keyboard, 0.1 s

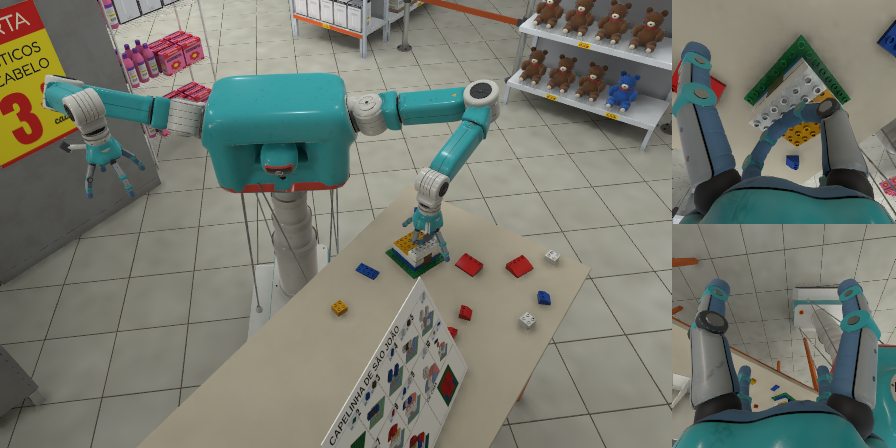R -585 810 1006, 0 100 0, 69 0 72, 126, tips 0 -73 123, 72 0 123, 0 72 123, -72 0 123. L 220 1054 996, 1 100 -1, -81 0 -58, 0, tips 0 6 110, 86 0 116, 0 -4 109, -86 0 116. Base. Camera 1137, -2 70 71, 100 3 0

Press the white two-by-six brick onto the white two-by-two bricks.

L> a2 f2 s1 thumb 0 2 -2 middle 0 2 -2 ring 1 0 1
